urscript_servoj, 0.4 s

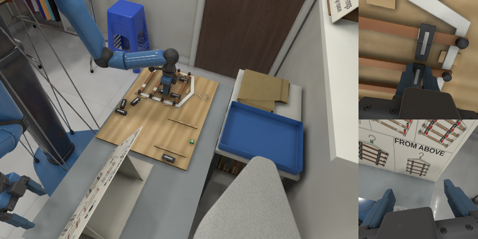R joints 54 -5 135 26 -111 -66, 346 -427 176, 48 4 -88, 39 -91 17, 94. L joints 15 12 94 0 -109 -15, 482 321 42, -5 -1 -100, 0 -100 1, 21. Torso joints 668. Base. Camera 770 -510 920, -14 60 -78, 94 33 8
servoj([0.9486, -0.0950, 2.3576, 0.4589, -1.9440, -1.1539]) # right
rq_move(0) # right
servoj([0.2542, 0.2060, 1.6411, -0.0043, -1.8965, -0.2590]) # left
rq_move(197) # left
set_torso([0.668])
set_base([0.000, 0.000, 0.0000])

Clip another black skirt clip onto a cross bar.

servoj([0.9460, -0.0950, 2.3576, 0.4572, -1.9430, -1.1524]) # right
servoj([0.2540, 0.2044, 1.6380, -0.0071, -1.8926, -0.2590]) # left
rq_move(168) # left
set_base([0.000, 0.000, 0.0002])
